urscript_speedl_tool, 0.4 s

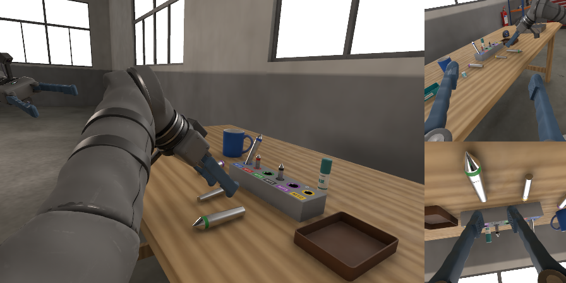R 28 208 481, 55 70 45, -62 -2 78, 42. L -446 84 725, 95 13 -30, -33 37 -87, 124. Camera 286, 1 25 97, 100 -5 0

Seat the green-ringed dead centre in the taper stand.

speedl(in_tool([0.063, -0.029, -0.023, 0.08, 0.13, 0.06]), a=5) # right
rq_move(168) # right
speedl(in_tool([0.000, 0.000, 0.000, 0.00, 0.00, 0.00]), a=5) # left
rq_move(0) # left
